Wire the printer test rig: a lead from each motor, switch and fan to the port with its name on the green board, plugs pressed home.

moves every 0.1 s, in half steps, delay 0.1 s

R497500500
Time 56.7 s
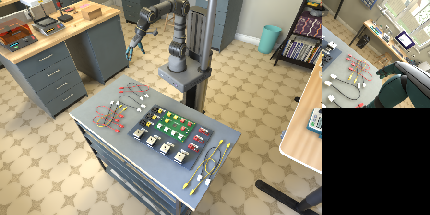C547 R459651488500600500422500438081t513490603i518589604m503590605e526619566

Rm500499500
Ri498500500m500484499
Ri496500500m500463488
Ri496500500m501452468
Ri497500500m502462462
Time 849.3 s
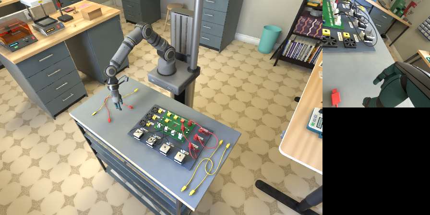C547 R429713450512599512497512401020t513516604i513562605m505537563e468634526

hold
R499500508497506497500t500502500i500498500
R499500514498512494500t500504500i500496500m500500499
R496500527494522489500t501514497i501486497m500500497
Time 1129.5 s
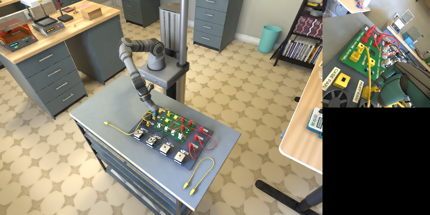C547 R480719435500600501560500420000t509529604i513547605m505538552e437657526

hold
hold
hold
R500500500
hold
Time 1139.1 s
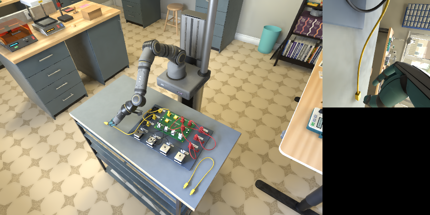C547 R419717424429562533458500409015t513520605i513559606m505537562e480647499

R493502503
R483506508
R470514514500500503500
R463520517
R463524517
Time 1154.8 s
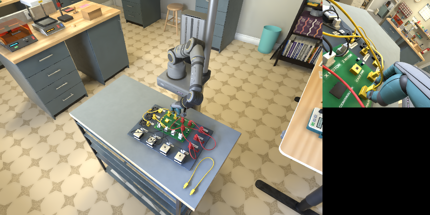C547 R511716432500600500425500566001t512530604i513548605m506537553e540644491

R500508500502498499500i504482493
R500510500
hold
R500512500
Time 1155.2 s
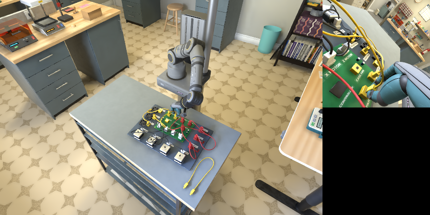C547 R511716432500600500425500566000t513530604i513549606m506537553e540644491

hold
R500512500
R498512501
hold
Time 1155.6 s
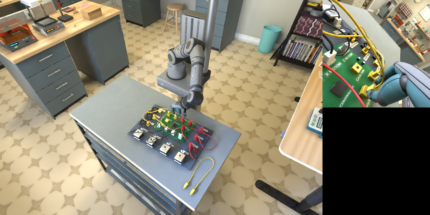C547 R511716432500600500425500566000t512531604i513549606m506537553e541644491

R498512501
hold
hold
R499510498t503519492i504479490
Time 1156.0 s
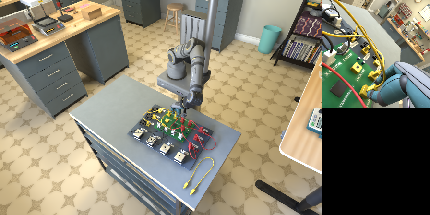C547 R511717432500600500425500566000t512531604i513549606m506537553e541644491

Rt503520492i504478490
R499510498500502500500t504520492
R499510498
R499512498
hold
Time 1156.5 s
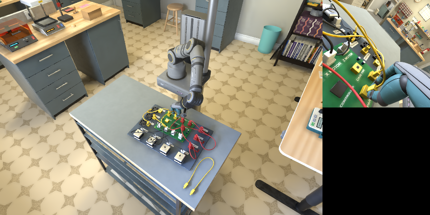C547 R511717432500600500425500566000t512531604i513549606m506537553e541645491

hold
R499512498
hold
R499512498
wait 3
R500512497502502499500t505522490i505476488
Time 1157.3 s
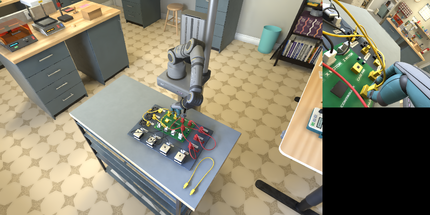C547 R511717432500600500425500566000t512531604i513549606m506537553e541645490

R500512497502504499500t505523490
R500512497500506500500
R499512498500506500500
R499512498500510500500
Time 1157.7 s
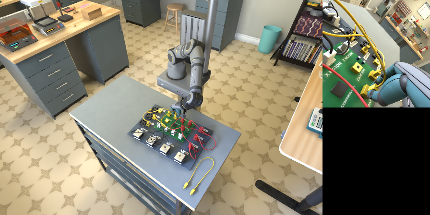C547 R511717432499600500427500568000t512531604i513549606m506537553e540646490

R499514498502510499500
R499514498502498499500
R500514497499484498500
R502512499499488498500
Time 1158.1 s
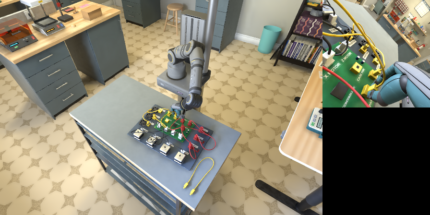C547 R511718432500600501429499570000t512531604i513548606m506537553e540647489

R500512500499500498500
hold
hold
R500512497
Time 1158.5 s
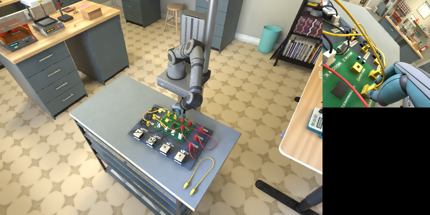C547 R511718432500600500427500569000t512531604i513548606m506537553e540646490

hold
hold
hold
R499500498500500500500
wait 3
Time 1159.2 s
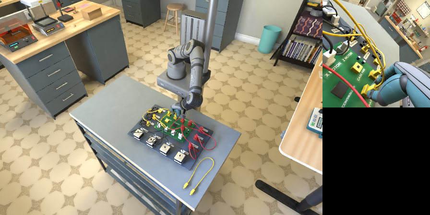C547 R511718432500600500427500569000t512531604i513549606m506537553e540646490

R498500501
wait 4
Rt502512496i502487495
Rt500501500i500499500
Rt500499500i500501500
Rt500499500i500502500
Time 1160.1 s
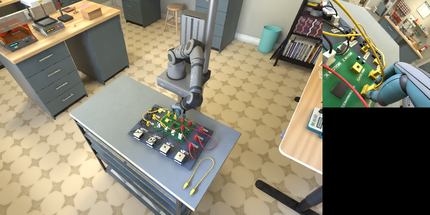C547 R511718432500600500427500569001t512529604i513550606m506537553e540645490

R497500500t500498499i500502499
Rt501497500i500502500
Rt500491500i499508499m500500503
Rt500489501i499511500m500499504
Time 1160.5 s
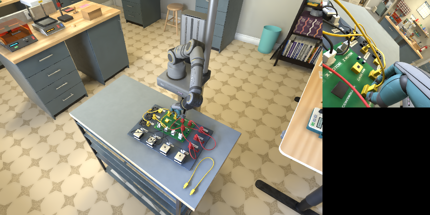C547 R511718432500600500427500569005t513527604i513552606m506537553e540646490

Ri500509500m500499507
Rm499499506
Ri500501500m499500505
hold
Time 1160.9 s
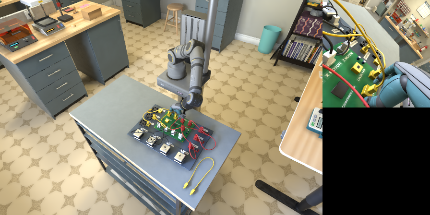C547 R511718432500600500427500569019t512517605i513562606m505536560e540646490

hold
Rm500500501
R500500500
R500502500
R500496500
R500482500
R500458500
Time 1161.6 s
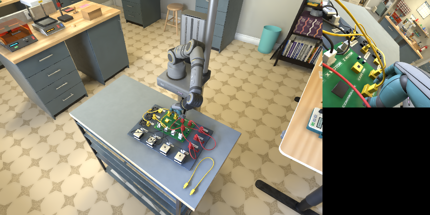C547 R511718432500600500427500569020t512517605i512562605m505536562e540645490

R498432501
R492416499497502500500
R482412494493502498500
R460424486483504495500
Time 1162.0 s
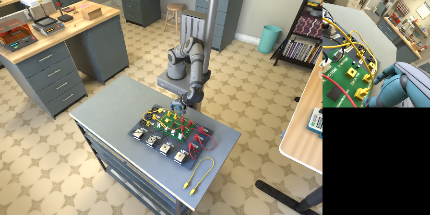C547 R511706432500600499428500569020t512517605i512562605m505536562e538641493

R437444476472506494500
R417466467464510493500
R406484463458512493500
R401492459457512491500
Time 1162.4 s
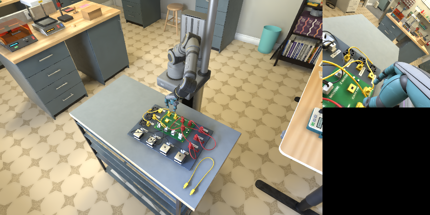C547 R502697427503599485430512571020t512517605i512562605m505536562e534638494

R399494458457514488500
R395494456459514487500
R392494456459516484500
R390494455459514481500
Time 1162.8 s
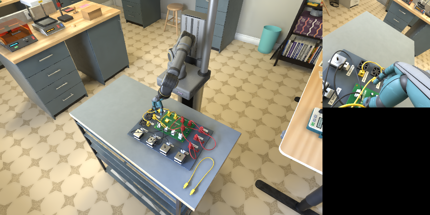C547 R483695418507590458439538570020t512517605i512562605m505536562e524636493

R388494454461514480500
R399496458467512481500
R421498466473508486500
R448498477481506489500
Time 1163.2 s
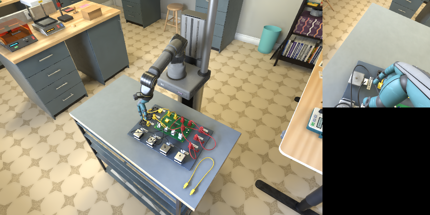C547 R464694409513578439451559564020t512517605i512562605m505536562e512640490

hold
R490498498
hold
hold
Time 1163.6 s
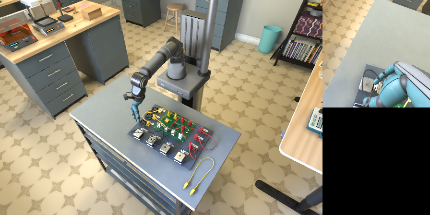C547 R460694407514574434454564561020t512517605i512562605m505536562e510641489

B500502500
B500509500
B500519500
B500529500
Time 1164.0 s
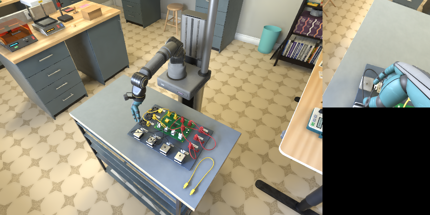C547 R461694406514573434454564561020t512517605i512562605m505536562e511641489

B500539500
B500548500
B500556500
B500562500
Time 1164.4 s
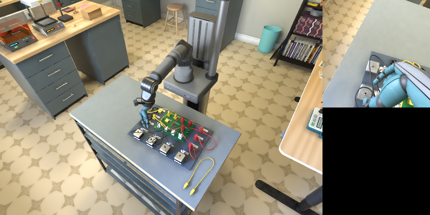C547 R474694395514573434454564561020t512517605i512562605m505536562e523641479

B500567500
B501571500
B501573499
B500573499
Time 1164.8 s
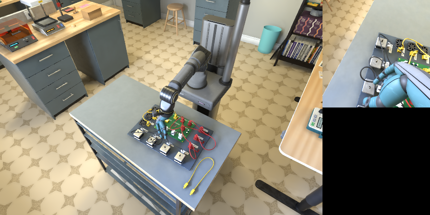C547 R499694376514573434454564561020t512517605i512562605m505536562e549641458

B500572500
B500570500
B500567500
B500561500
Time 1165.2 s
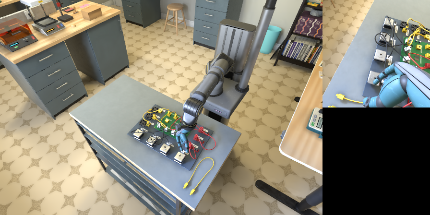C547 R518694360514574434454564561020t512517605i512562605m505536562e566641444

B500554500
B500546500
B500537500
B500527500
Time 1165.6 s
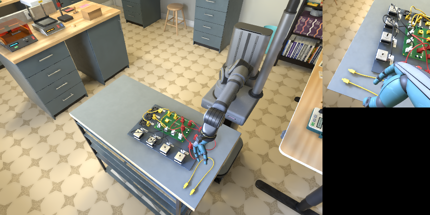C547 R535694347514574434454564561020t512517605i512562605m505536562e584641430

B500517500
hold
hold
hold
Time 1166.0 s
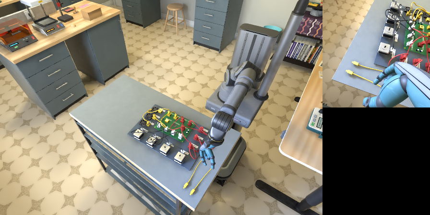C547 R539694343514574434454564561020t512517605i512562605m505536562e590641425

hold
hold
hold
Rt500502500i500499500
R497500503493498501500t501504499i501497499
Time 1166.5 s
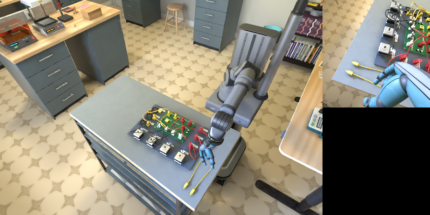C547 R540694343514574434454564561020t512517605i512562605m505536562e590641425

R494500502486494501500t501512498i501489498m500501499
R491498505476490502500t500503500i500497500m500501501
R489498506468488502500t501509498i501492499m500500499
R488498507463486505500t500496501i500503501m500500501
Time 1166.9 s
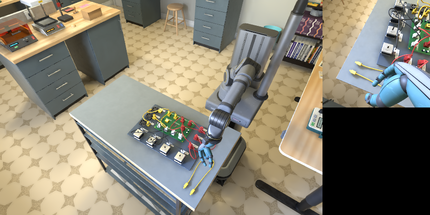C547 R539694343516567427451569553010t513524604i513556605m505537562e590638428

R488500507459488507500
R488500507459490513500i499504501
R488500507460492517500
R488500507464496522500
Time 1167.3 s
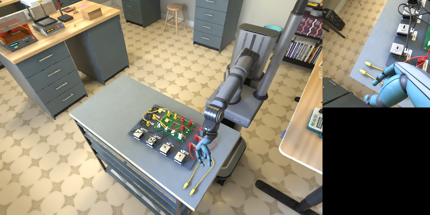C547 R537693344519548415444577531014t513521605i513558605m505537562e590631436

R485498507466500525500t500499500
R487498506470504529500
R487498506474506534500
R488500507480510539500
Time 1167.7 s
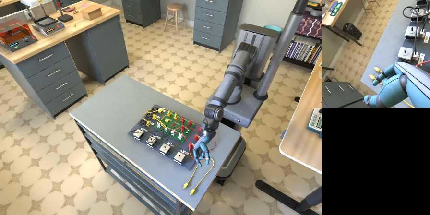C547 R535692344513532406432572515015t513520605i513558605m505537562e589627443

R488500507486514540500
R488504504494518541500
R490506503500520538500e537510470
R490510503507522538500
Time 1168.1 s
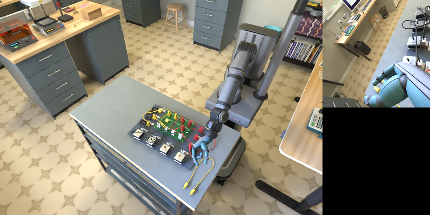C547 R532693345496527404416552518015t513520605i513558605m505537562e591627443

R490516503512524537500
R491526502518526535500
R493536501521528532500
R493546501524528527500
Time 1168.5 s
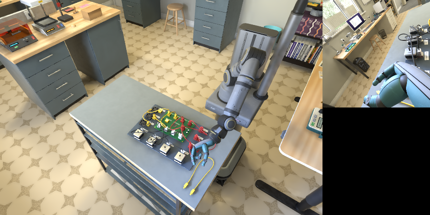C547 R530697346475532409411530535015t513520605i513558605m505537562e599631435

R493552501524530524500
R492556499526530520500
R493558498526532520500
R491560495525528516500
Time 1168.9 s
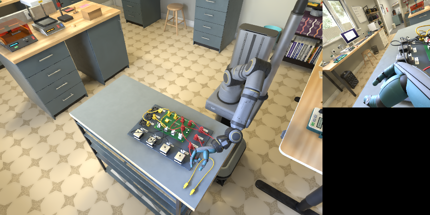C547 R528706346457540419415513552015t513520605i513558605m505537562e601638427

R489562493522526511500
R488554492515516506500
R490542490508510504500
R492524493
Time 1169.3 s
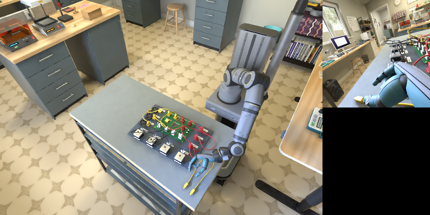C547 R526716345443546432423501564015t513520605i513558605m505537562e600649418

R495510497
hold
hold
hold
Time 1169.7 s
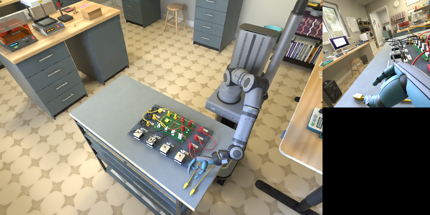C547 R525718344442546433424500565015t513520605i513558605m505537562e600652416

R493500495500500497500
R487502487502500496500
R476506473505502493500
R470508465508502494500
R470514465508504494500
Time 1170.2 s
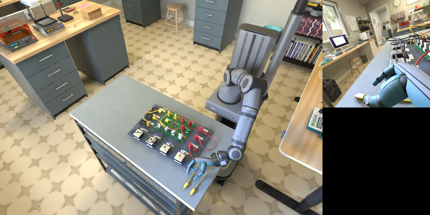C547 R524719342443548433424500565015t513520605i513558605m505537562e597654416

R475518472506502495500
R483520483
R490522490
R495518497
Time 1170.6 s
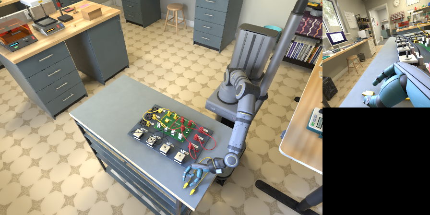C547 R519722337443553437425500567015t513520605i513558605m505537562e592661413

R496514498
hold
R497502500
hold
